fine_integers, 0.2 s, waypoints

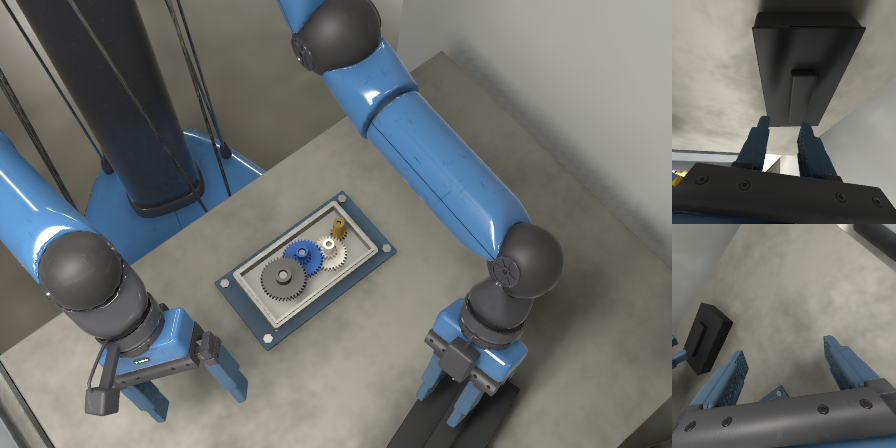R 548 -27 123, 50 21 -84, -23 -91 -36, 94. L 661 234 96, 31 -45 -84, 91 39 13, 36. Base. Camera 762 52 981, -37 16 -91, 40 92 0
54840,-2680,12335,-27204,4532,-6900,9400,66087,23440,9597,14670,21334,-2672,3629,0,0,0

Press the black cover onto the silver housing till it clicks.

54788,-2628,12362,-27198,4532,-6893,9400,67822,24357,8943,13001,22262,-3779,3629,-17,-50,-2
